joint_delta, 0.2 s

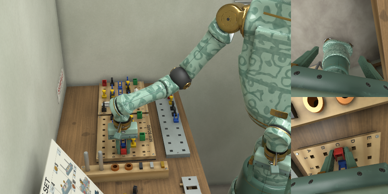R joints 14 30 12 73 63 -112 -18, 389 -503 836, 0 0 -100, 59 -81 0, 27. L joints 14 -3 -35 102 66 -150 99, 346 43 899, 0 0 -100, 0 -100 0, 110. Torso joints 439. Base. Camera 1315 165 1774, -73 -45 -52, -52 85 0

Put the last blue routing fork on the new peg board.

R500501503509507487508509 B500500500
